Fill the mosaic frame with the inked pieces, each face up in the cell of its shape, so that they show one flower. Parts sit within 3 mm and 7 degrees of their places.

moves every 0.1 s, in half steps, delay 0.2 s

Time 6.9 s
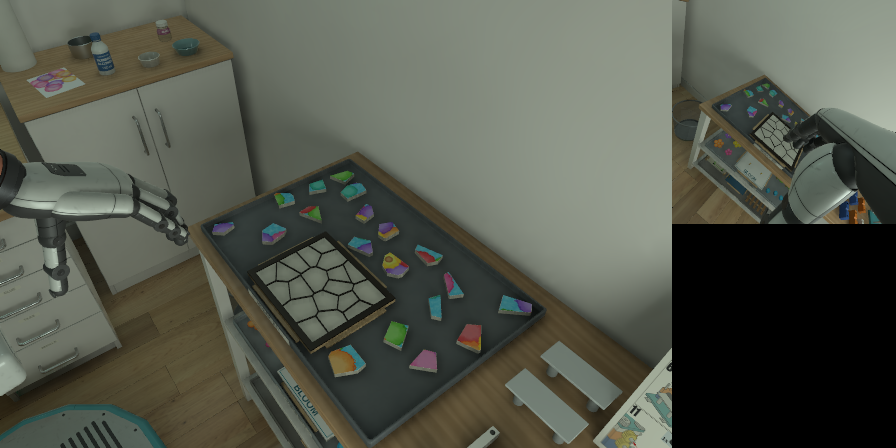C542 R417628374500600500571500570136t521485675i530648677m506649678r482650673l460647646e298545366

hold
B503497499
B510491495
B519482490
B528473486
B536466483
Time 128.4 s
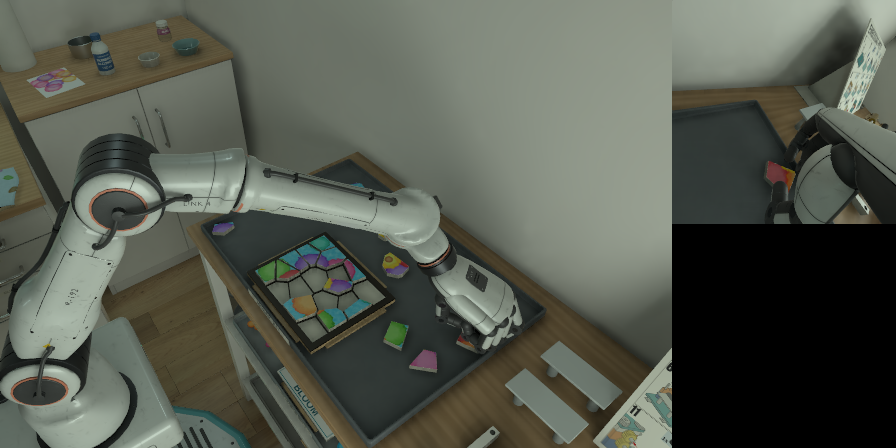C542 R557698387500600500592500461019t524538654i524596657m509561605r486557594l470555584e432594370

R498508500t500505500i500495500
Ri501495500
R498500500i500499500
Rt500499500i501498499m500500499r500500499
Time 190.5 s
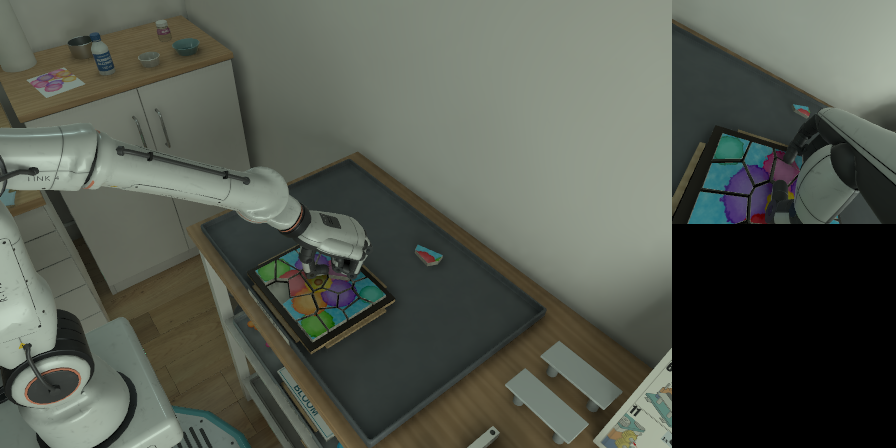C542 R494697426500600500596500528017t524539655i525591656m509565589r486561580l469559572e391579362

Rt500498500
R500500500t500499500r500501500
hold
Ri499501501
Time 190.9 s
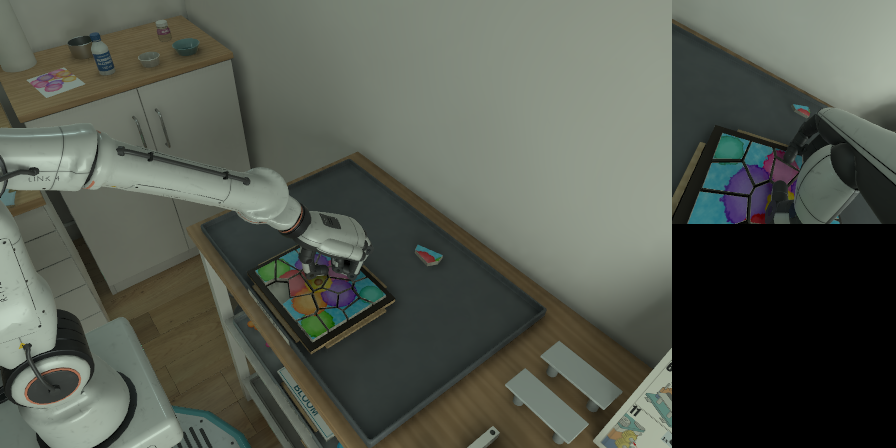C542 R494697426500600500596500528019t524538655i525592656m509565589r486560580l469559572e391579362

Ri499502501
hold
R499494498
R499486498t500502500i500501501m500497512r500497510l500497509
R504478501m500498513
R509476504500498500500i500499500
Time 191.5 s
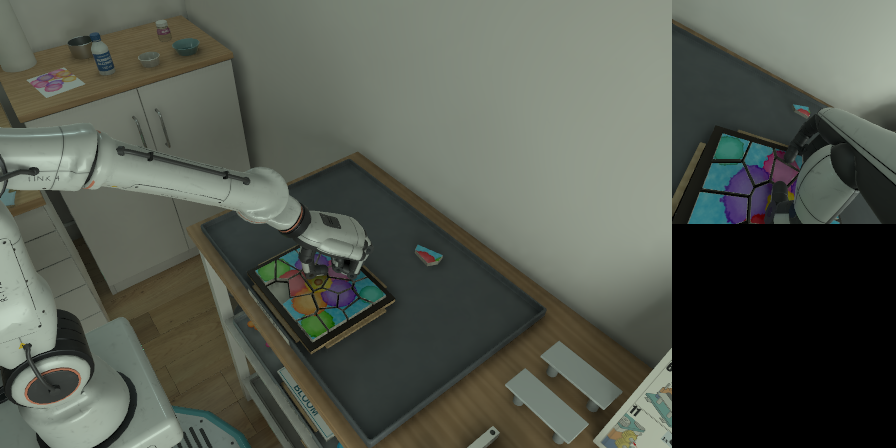C542 R494696425500600500596500528019t524538655i524594657m509563592r486559583l469558575e390578362

R531482507500492500500m500500507r500500503l501500502
R556490513500484500500r500500503l501500502
R575496520500478500500r500500503l501500502
R587498525502476500500r500500503l501500502
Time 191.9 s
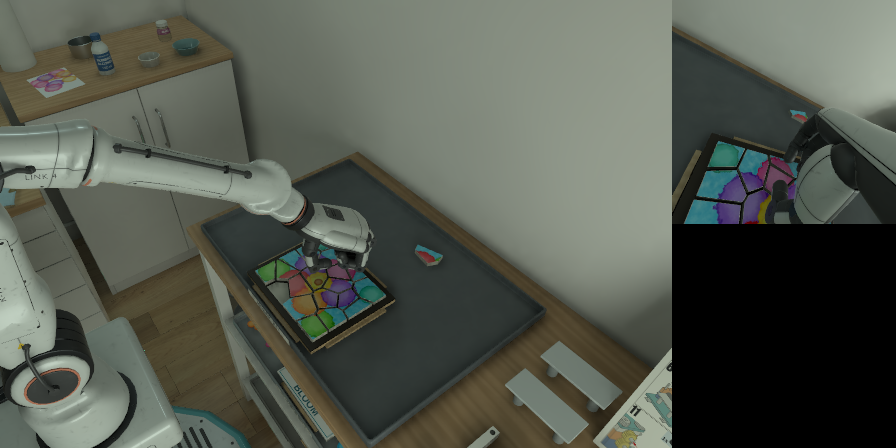C542 R499693427500600499595500533017t525540655i524593657m509562604r486557591l469556581e394579364

R598498528502474499500l501499502
R603498526502472499500
R605498527502472499500
R600500528503474497500
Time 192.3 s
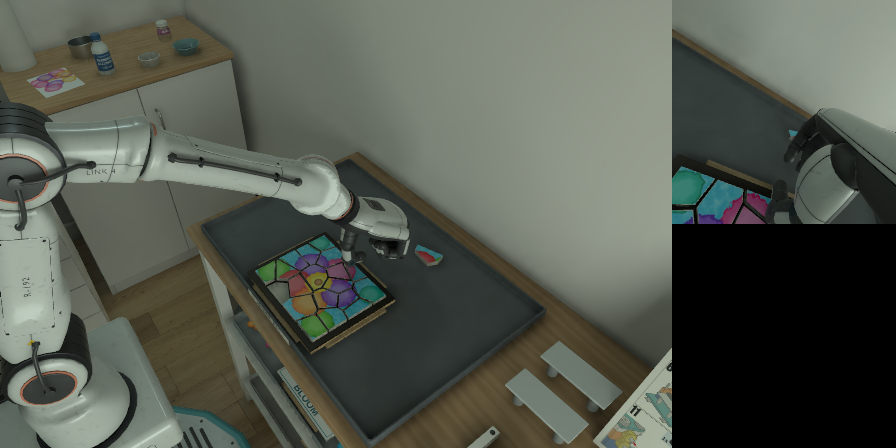C542 R519693433499600499587501550016t525540655i524593657m509562606r486557594l470556584e412584371

R589506525503476497500
R564512517503482497500
R537514509503490497500
R518512504
